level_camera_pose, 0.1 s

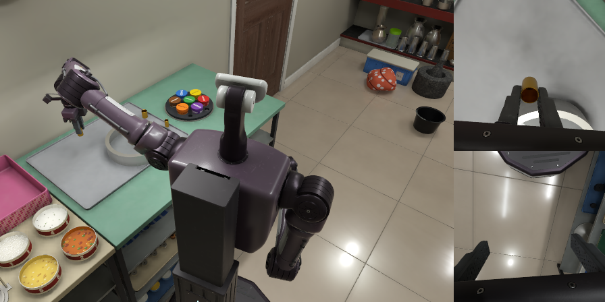R 244 1119 934, 0 100 0, -92 0 40, 110. L -564 912 1124, 0 100 0, 5 0 100, 22. Base. Camera 1851, 2 67 74, 100 -3 0
R561780484500600500408500540110 L359728531500600500505500600022 B500500500

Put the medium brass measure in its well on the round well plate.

L371728536500600500510500600015
